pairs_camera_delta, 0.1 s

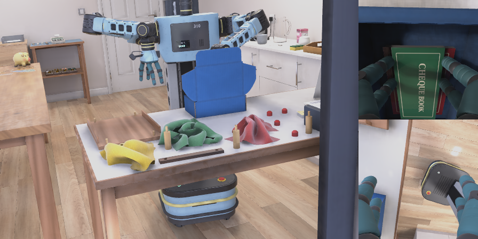R -126 -178 1883, 8 96 28, -51 -21 83, 112, tips 19 -66 131, 19 66 131, -19 66 131, -19 -66 131. L 190 -74 1835, 7 96 28, 28 25 -93, 64, tips 19 39 131, 19 -40 131, -19 -40 131, -19 40 131. Base. Camera 491, -7 -96 -28

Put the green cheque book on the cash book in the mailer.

R: position x=+0 y=+0 z=+0 thumb thumb_x=+0 thumb_y=+1 thumb_z=+0 index index_x=+0 index_y=+0 index_z=-1 middle middle_x=+0 middle_y=+0 middle_z=+0 ring ring_x=+0 ring_y=+0 ring_z=+0 | L: position x=+0 y=+1 z=+1 rotation rx=-0.1 ry=+0.0 rz=+0.0 grip=-2 thumb thumb_x=+0 thumb_y=+2 thumb_z=+0 index index_x=+0 index_y=-1 index_z=+0 middle middle_x=+0 middle_y=-1 middle_z=+0 ring ring_x=+0 ring_y=+2 ring_z=+0
